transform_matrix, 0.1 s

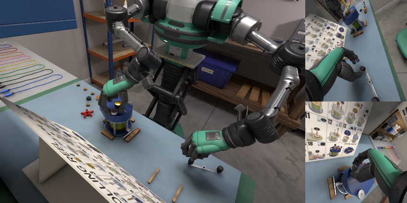R 562 46 150, 2 -3 -100, 72 -70 3, 23, tips 15 27 125, 23 64 125, 7 65 126, -10 41 57, -22 41 51. L 487 350 83, 0 -3 -100, -35 94 -3, 31, tips 15 -24 124, 24 -70 126, 6 -70 125, -10 -40 66, -22 -39 59. Base. Camera 857 358 525, -70 -38 -60, -56 82 12
right matrix: 0.696 0.718 0.017 0.562 0.718 -0.695 -0.025 0.046 -0.007 0.030 -1.000 0.150; gripper: 0.023; thumb: 0.015 0.027 0.125; index: 0.023 0.064 0.125; middle: 0.007 0.065 0.126; ring: -0.010 0.041 0.057; little: -0.022 0.041 0.051
left matrix: -0.937 -0.350 0.004 0.487 -0.350 0.936 -0.030 0.350 0.006 -0.030 -1.000 0.083; gripper: 0.031; thumb: 0.015 -0.024 0.124; index: 0.024 -0.070 0.126; middle: 0.006 -0.070 0.125; ring: -0.010 -0.040 0.066; little: -0.022 -0.039 0.059
base: 0.000 0.000 0.000

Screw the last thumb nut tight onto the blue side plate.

right matrix: 0.695 0.719 0.015 0.561 0.719 -0.695 -0.026 0.047 -0.008 0.029 -1.000 0.150; gripper: 0.025; index: 0.023 0.065 0.125; middle: 0.007 0.066 0.126; little: -0.021 0.040 0.052
left matrix: -0.937 -0.350 0.004 0.487 -0.350 0.936 -0.031 0.350 0.007 -0.030 -1.000 0.083; thumb: 0.015 -0.023 0.124; little: -0.021 -0.039 0.059
